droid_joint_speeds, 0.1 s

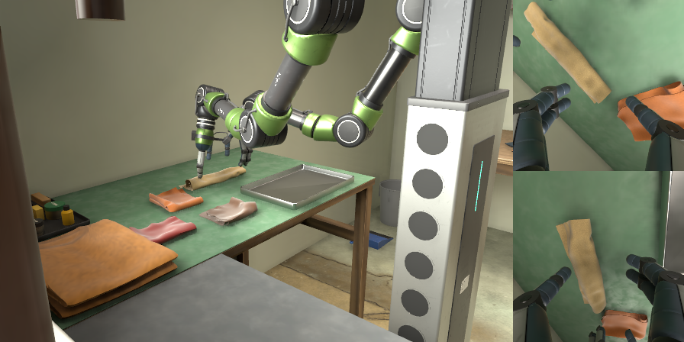R joints -13 21 84 -15 -57 -157, 689 -102 91, 18 4 -98, -98 11 -18, 79, tips 0 -49 146, 12 47 147, -12 47 147. L joints -17 34 68 -18 -111 -35, 684 54 99, 37 -19 -91, -56 73 -39, 79, tips 0 49 145, 12 -48 147, -12 -48 147. Torso joints 602. Base. Camera -462 975 534, 66 -68 -30, -72 -69 -1

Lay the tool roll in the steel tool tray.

[0.04, 0.07, -0.10, 0.01, -0.02, -0.06, 0.37, 0.000, 0.000, 0.000, 0.000, 0.000, 0.000, 0.000, 0.000, 0.000, -0.03, 0.05, -0.10, -0.36, 0.17, -0.64, 0.37, 0.000, 0.000, 0.000, 0.000, 0.000, 0.000, 0.000, 0.000, 0.000, 0.000, 0.000, 0.000, 0.00]
